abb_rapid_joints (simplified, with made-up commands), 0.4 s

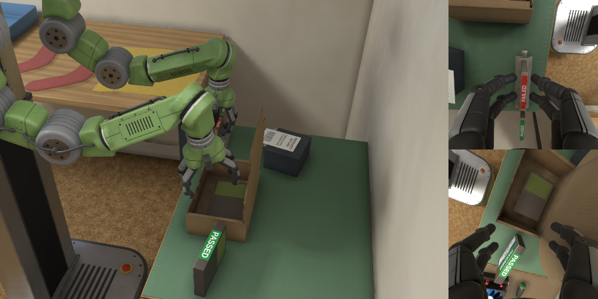R joints -6 -7 64 59 65 -141 38, 534 -102 183, 10 19 -98, 88 44 17, 92, tips 18 -54 147, 18 54 147, -18 55 147, -18 -54 147. L joints 6 -12 51 70 54 -140 49, 479 239 91, 0 0 -100, -100 -1 0, 23, tips 18 20 146, 18 -19 147, -18 -19 147, -18 19 146. Torso joints 767. Base. Camera 734 -949 978, -15 77 -63, 98 20 1
T_ROB_R: MoveAbsJ [-6.4,-7.2,64.4,59.4,65.1,-140.6,38.1], v10, fine, tool0;
T_ROB_R: g_MoveTo 92.3;
T_ROB_R: Set_thumb [18.4,-54.0,146.9];
T_ROB_R: Set_index [18.4,54.3,146.8];
T_ROB_R: Set_middle [-18.4,54.5,147.2];
T_ROB_R: Set_ring [-18.4,-54.3,146.8];
T_ROB_L: MoveAbsJ [5.8,-11.9,50.9,69.7,53.5,-139.6,48.6], v10, fine, tool0;
T_ROB_L: g_MoveTo 22.6;
T_ROB_L: Set_thumb [18.5,19.6,146.3];
T_ROB_L: Set_index [18.4,-18.9,146.6];
T_ROB_L: Set_middle [-18.4,-18.9,146.6];
T_ROB_L: Set_ring [-18.4,19.0,146.5];
Set_torso [766.6];
Set_base [0.0,0.0,0.0];

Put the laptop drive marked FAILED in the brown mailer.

T_ROB_R: g_MoveTo 92.6;
T_ROB_R: Set_thumb [18.4,-54.2,146.8];
T_ROB_R: Set_index [18.4,54.7,147.0];
T_ROB_R: Set_middle [-18.4,54.9,147.1];
T_ROB_R: Set_ring [-18.4,-54.8,147.0];
T_ROB_L: MoveAbsJ [5.6,-11.9,50.4,70.0,52.8,-138.9,48.4], v10, fine, tool0;
T_ROB_L: g_MoveTo 9.2;
T_ROB_L: Set_thumb [18.5,13.0,146.2];
T_ROB_L: Set_index [18.4,-11.0,146.7];
T_ROB_L: Set_middle [-18.4,-11.0,146.7];
T_ROB_L: Set_ring [-18.4,10.9,146.5];
